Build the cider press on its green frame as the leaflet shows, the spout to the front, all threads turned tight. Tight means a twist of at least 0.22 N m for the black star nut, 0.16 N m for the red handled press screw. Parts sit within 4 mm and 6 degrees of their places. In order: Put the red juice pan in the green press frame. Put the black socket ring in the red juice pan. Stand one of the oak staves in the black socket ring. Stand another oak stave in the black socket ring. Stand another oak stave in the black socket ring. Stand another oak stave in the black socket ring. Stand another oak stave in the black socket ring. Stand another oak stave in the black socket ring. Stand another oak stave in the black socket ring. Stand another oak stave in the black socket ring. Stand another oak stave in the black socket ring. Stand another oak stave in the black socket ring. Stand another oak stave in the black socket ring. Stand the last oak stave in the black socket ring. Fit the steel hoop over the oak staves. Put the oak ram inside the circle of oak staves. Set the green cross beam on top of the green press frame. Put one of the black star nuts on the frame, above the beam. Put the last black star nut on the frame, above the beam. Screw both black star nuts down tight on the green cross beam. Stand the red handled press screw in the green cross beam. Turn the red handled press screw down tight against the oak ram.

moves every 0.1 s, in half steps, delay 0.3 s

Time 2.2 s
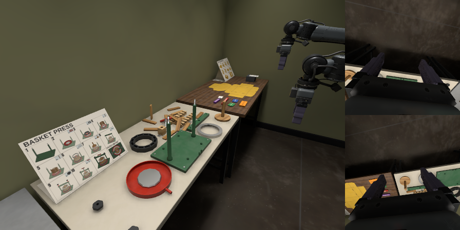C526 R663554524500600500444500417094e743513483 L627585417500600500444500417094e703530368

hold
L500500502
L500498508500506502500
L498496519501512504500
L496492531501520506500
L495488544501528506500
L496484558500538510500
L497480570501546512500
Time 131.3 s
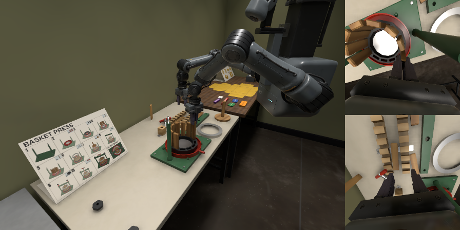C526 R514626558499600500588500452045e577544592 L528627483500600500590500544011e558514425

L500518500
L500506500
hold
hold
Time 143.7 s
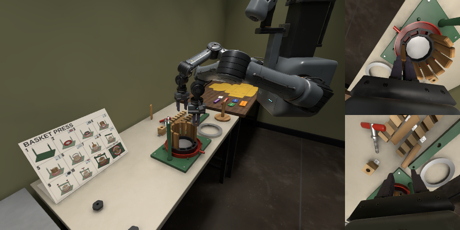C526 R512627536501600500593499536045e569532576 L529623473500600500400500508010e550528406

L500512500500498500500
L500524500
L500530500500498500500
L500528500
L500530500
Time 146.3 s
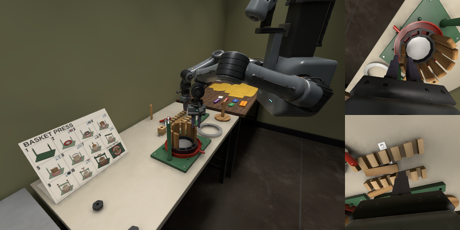C526 R522650581501600500563500578000e585548600 L529626473500600501400500506023e549530406

R498526500502500502500
R496552501
R498562498
R497554497
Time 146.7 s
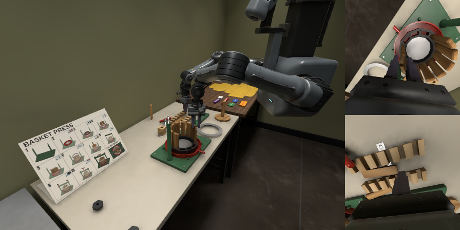C526 R522651581501600500562500578000e585549600 L529626473500600501400500506023e549530406

R490532490
R481510479
R478498472
R480498472
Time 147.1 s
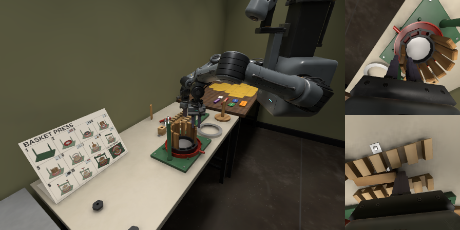C526 R521663581500600501562499578000e582555598 L529626473500600500400500506023e549530406

R480500474
R480502474
R478500472
R478498474
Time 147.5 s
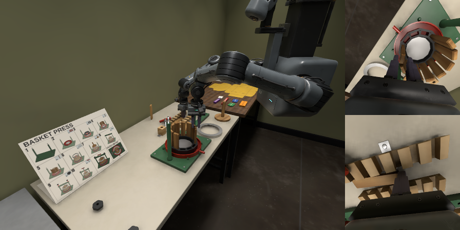C526 R517664576500600501562499578000e577556594 L529625473500600500400500506023e549530406

R478500472
R478500474
R478500474
R478500474
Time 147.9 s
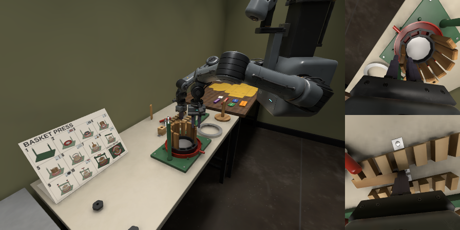C526 R512664570500600501562499578000e573557589 L529626473500600500400500506023e549530407

R480500472
R480500472
R478500474
R478500474
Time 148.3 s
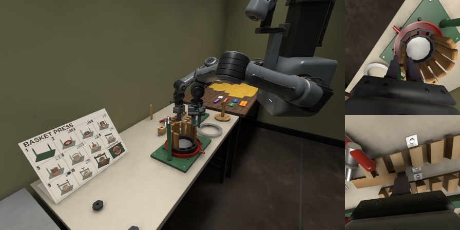C526 R507664564500600501562499578000e569558584 L529626473500600500400500506023e549530407

R478500474
R480498476
R485486477498498502500
R487470478e500478502
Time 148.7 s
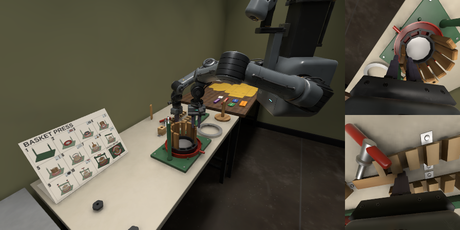C526 R503664559500600501562499578000e565559578 L529626473500600500400500506023e549530406

R488462482e504470507
R488466484
R493480485
hold
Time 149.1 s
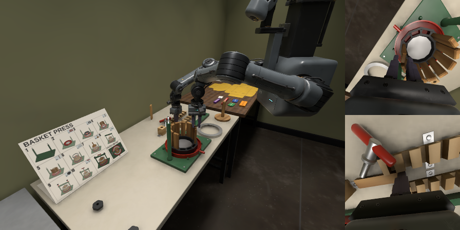C526 R502661558501600502562497578000e563558576 L530626474500600501400500506023e549529407

hold
hold
R493498485496506501539
R491496486496514501500
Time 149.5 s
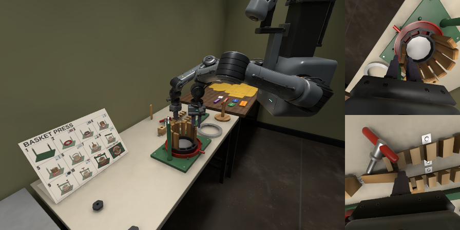C526 R501657557501600502562498578000e564554576 L530626474500600501400500506023e549530406

R488496482498524502500
R488494480498532502500
R487492476498536502500
R477488468497536505500
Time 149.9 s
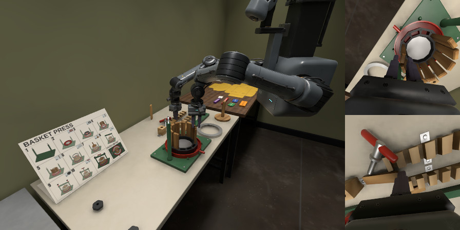C526 R501656557501600502568498573000e564555576 L530626474500600501400500506023e549530406

R486490484500538502500
R496490499502540500500
R498492498502538500500 L503502505500500500500
R494490491500538500500 L500500500
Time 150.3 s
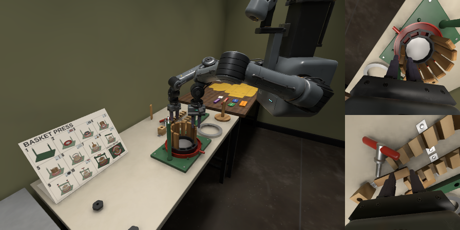C526 R498654552501600502585498553039e562556574 L529625472500600500400500506023e549530406

R492490490502538500500
R492490491502538500500
R494490493502538500500e493494487
R494490493502536502500e495484487
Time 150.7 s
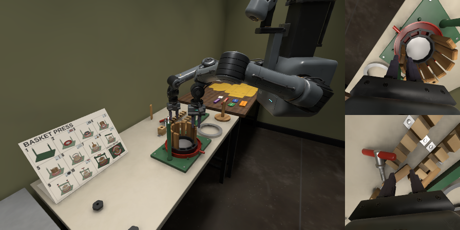C526 R497652552502600502597498525039e561557572 L529625473500600500400500506023e549530407

R494490493502536502500e496490489
R494490493502538500500e493498487
R494492491502538500500e492494483
R494490491502538502500e495488485
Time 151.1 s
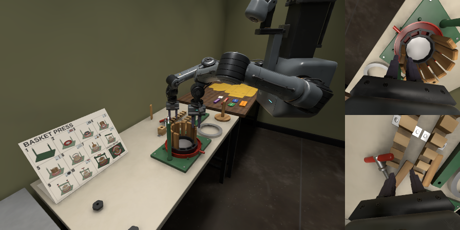C526 R496650550502600504600498497039e560556569 L530625473500600500400500506023e549530407

R492490493502538502500
R494492493502536500500
R494492491502536500500e493492485
R494496491502536502500e495494485
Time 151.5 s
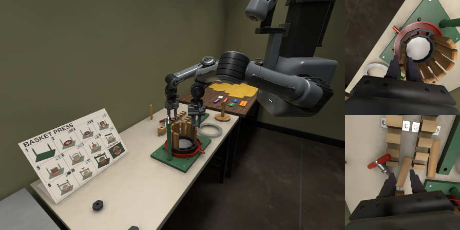C526 R494648548503600505595499468039e559554566 L529626473500600500400500506023e549530407

R495512495502530502500e495508487
R497528497500520500500
R500522498500510500500
hold
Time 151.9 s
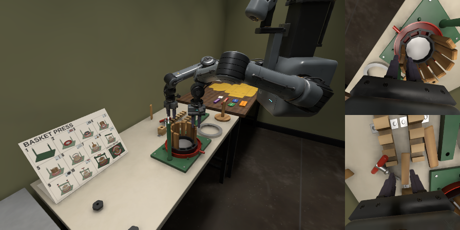C526 R493647546504600505582500443039e558553563 L529625473500600500400500506023e549530407

hold
hold
R497514488497506505500
R497532478491512508500
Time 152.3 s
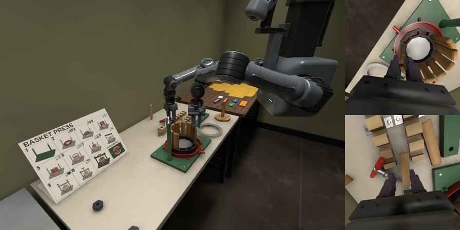C526 R493650546504600505578500438039e557556561 L529626473500600500400500506023e549530407

R500548482493510506500
R500554490495506503500
R499552494
R500546498
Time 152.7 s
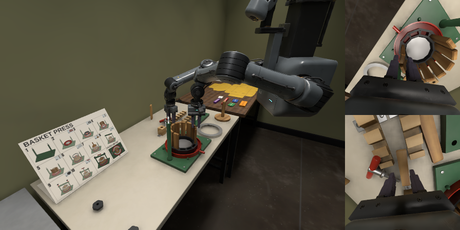C526 R492655543501600502575501433039e557558563 L529626473500600500400500506023e549530407

R500526500
hold
R498500500
R500500500500502500461
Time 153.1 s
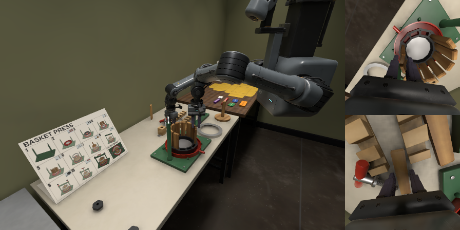C526 R493665542500600500574500432039e557566562 L529625473500600500400500506023e549530407

hold
hold
hold
hold
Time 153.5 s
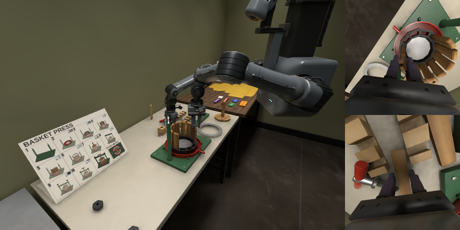C526 R492666542500600500573500432039e557566562 L529625473500600500400500506023e549530407

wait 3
R500472500 L498484502505508503506
R502440498500496500500 L499468504509516504500
R506422489493488497500 L497452507513522505500
R516420480487480495500 L496442509516526509500
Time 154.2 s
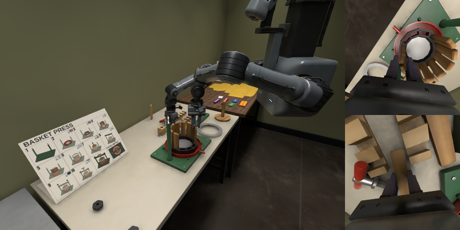C526 R493666542500600500573500432028e557566562 L529625473500600500400500506023e549530407

R521422473483474496500e513450530 L496438511517528511500
R524426470480472494500e512452526 L498436511517528511500
R522428471478472494500e512454516 L498436511517528511500
R522428471479472496500e514452516 L496436511517528513500
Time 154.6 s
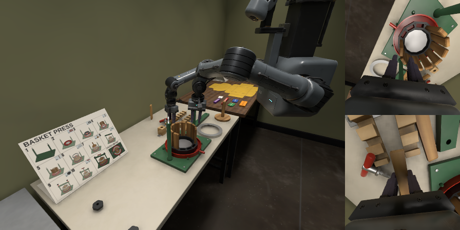C526 R494651540501600495578496438028e559558567 L529616475496599510403494521029e552525399

R524430470479472498500e516456517 L496436511515528515500
R524428470477472499500e515458515 L496434511515528515500
R523428473477472499500e517456513 L496436511516528517500
R522428471478472501500 L496436511514526519500
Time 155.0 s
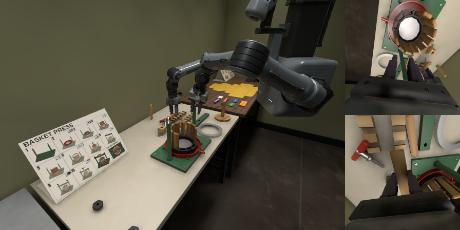C526 R499634533507598481589486458028e562547572 L528602477491597524410481540029e556520390

R522430471478472503500 L495438513514526517500
R522428471476474503500 L495438515514526517500
R522426471476474503500 L494438520514526519500e520486477
R522426471477474505500 L494440522513524522500
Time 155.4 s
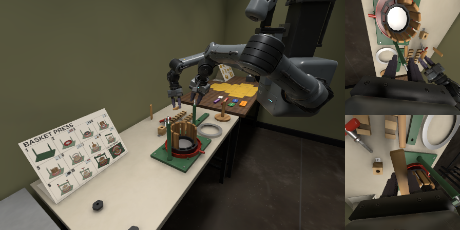C526 R504619527512594467596481481028e566538575 L527587480484591538424465555029e561516382

R524428470477476505500 L493444526513524522500
R525428472477476505500 L493446532513524522500
R523426473475476507500 L490448539513524524500
R521428473475476507500 L489454543513522524500
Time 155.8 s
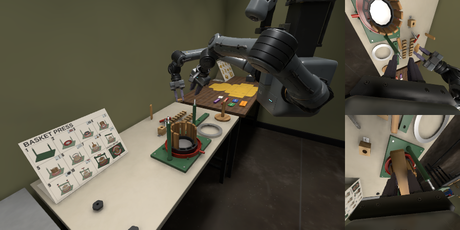C526 R509604521517588455598482501028e569533578 L526575483481585549440450563029e565514377

R521432473475478509500 L490464541510518520500
R519438475477482509500 L493470532508514517500
R515450483483486506500e512488508 L496484519
R510466488487490505500e509488504 L499496506
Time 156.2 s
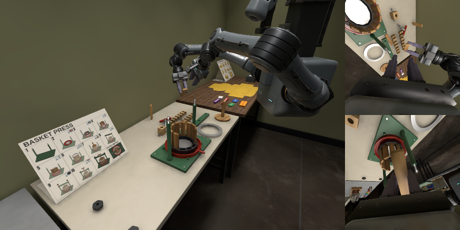C526 R514588515521580443597489522028e573529580 L525564491476576560462436566029e565513377

R504484491
R502496498
hold
hold
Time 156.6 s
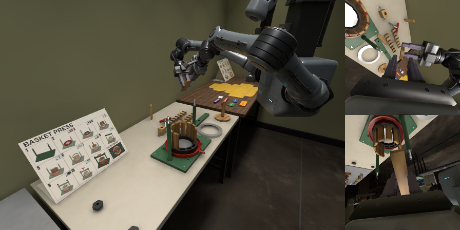C526 R518575510525571434593500536028e575526582 L523558496475571566474430566029e564513379

L493516514502500502500
L488532529
L487538535e482508530
L488532531
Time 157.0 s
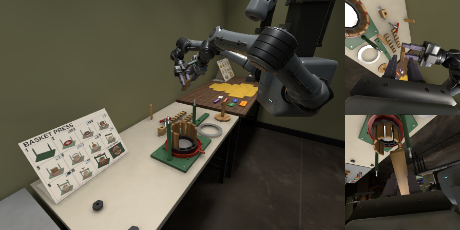C526 R518575510525571434593501536028e575526583 L523558496475571566474430566029e565513379

L494520518
hold
hold
L500500500500500500470
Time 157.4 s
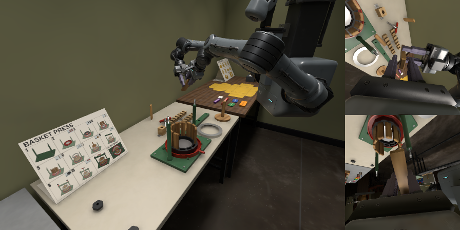C526 R518575510525571434593501536028e575526583 L521566504474570566474429565029e561515385

L500500500
hold
hold
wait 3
R500498500
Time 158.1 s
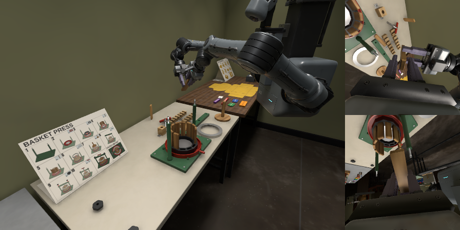C526 R518575510525571434593501536028e575526583 L520567504474570566474429565022e560516385

R500498500500500500517
L500500500500500500500
hold
hold
hold
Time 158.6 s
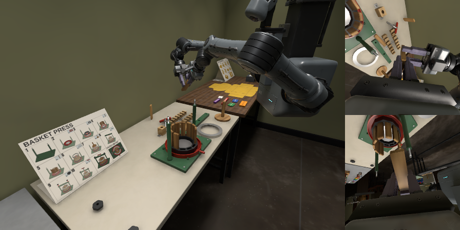C526 R518575510525571434593500536028e575526582 L520566504474570567475429565011e560516385

hold
R498498502
R495484515
R489472527 L497502497
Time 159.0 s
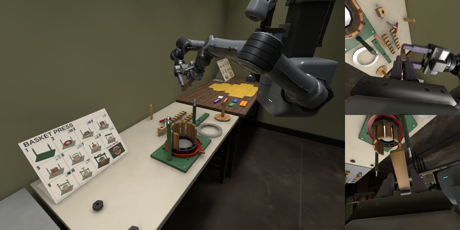C526 R518575510525571434593500536045e575526582 L520567504474570566475429565011e560516385

R492478520 L490518484494496493500
L485538466489490486500
L479556451482486481500
L475568440479484478500
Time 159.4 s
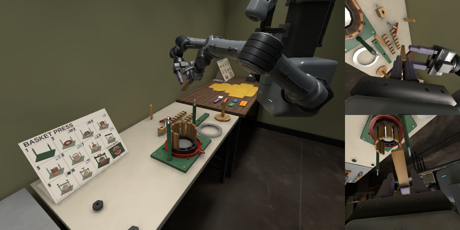C526 R517571514525571434593501536045e576523581 L520567503474571566474429566011e560516385

L473572438477482478500e494504509
L472572436477480478500e493502516
L477568439475480479500
L486568442475480481500
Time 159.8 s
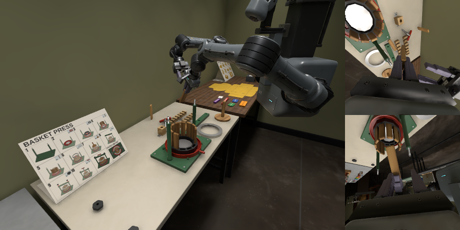C526 R517570514525571434593500536045e576522580 L516578494479581555459441570011e559518385

L494568444476478483500
L505568448474478483500
L521566455474478483500
L536564460474478485500
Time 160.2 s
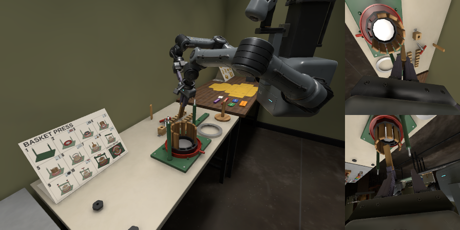C526 R517570514525571434593500536045e576522580 L511593480486592537441462571011e557519389

L554564464474478485500e491506526
L561562469475480487500
L550558477479484490500
L532554487487490495500
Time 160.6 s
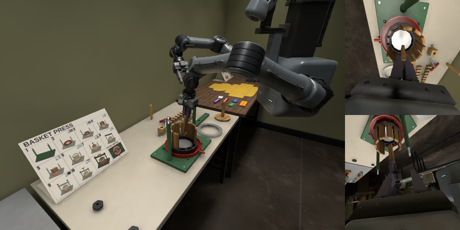C526 R517570514525571434593500536045e576522580 L515608470493598516426484565010e554522394

L515534493493494497500
hold
hold
hold
